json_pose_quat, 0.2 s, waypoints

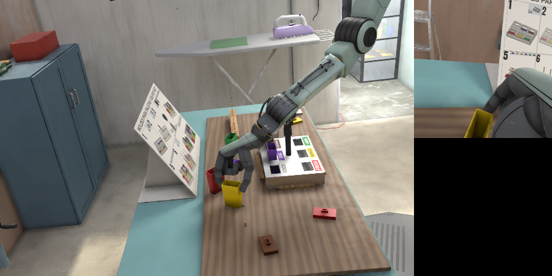R 503 588 83, 2 40 -92, 100 -5 0, 29, tips 19 23 148, 20 90 150, 8 52 86, -13 48 76. Base. Camera 102 1487 724, 41 -80 -44, -91 -40 -12
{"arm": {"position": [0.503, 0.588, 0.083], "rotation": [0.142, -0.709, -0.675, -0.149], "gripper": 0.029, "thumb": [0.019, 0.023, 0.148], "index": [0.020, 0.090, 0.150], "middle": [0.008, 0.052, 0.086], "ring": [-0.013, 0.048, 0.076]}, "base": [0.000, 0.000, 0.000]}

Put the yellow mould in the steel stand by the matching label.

{"arm": {"gripper": 0.014, "thumb": [0.020, 0.038, 0.146], "index": [0.022, 0.075, 0.148], "middle": [0.008, 0.052, 0.082], "ring": [-0.013, 0.048, 0.073]}}
